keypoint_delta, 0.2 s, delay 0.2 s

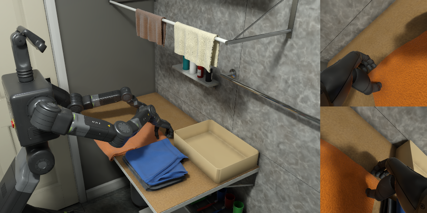R 3 991 1520, -2 100 1, 86 2 51, 43, tips 15 18 124, 21 76 125, 4 76 125, -13 77 122, -28 79 109. L -117 991 1717, -1 100 -1, -87 -1 -50, 44, tips 15 -17 124, 21 -76 126, 4 -76 125, -12 -77 121, -28 -79 109. Base. Camera 1806, 0 46 89, 100 1 0

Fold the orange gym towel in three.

R497503497509500506490500495t500505500i500493500m500493501r500493500l500492500 L496503498510500506490500495t500494500i500507500m500507500r500506500l500509500
